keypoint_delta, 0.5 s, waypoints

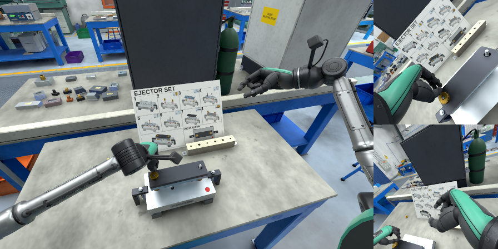R 187 273 489, -83 54 -16, -18 0 98, 16, tips 15 25 124, 15 68 125, 6 44 74, -10 40 66, -22 39 60. L -111 487 350, -1 100 4, -1 4 -100, 0, tips 20 -40 123, 24 -52 126, 6 -52 125, -10 -40 66, -21 -39 60. Base. Head -15 39. Camera 637, 0 65 76, 100 -1 0

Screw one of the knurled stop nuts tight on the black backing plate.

R499499500500501504502501495t500500500i499500500m500500500r500500500l500500500 L500502496484499508517500491t496492499i498505498m499505498r500500500l501499499 B500500500 E500499
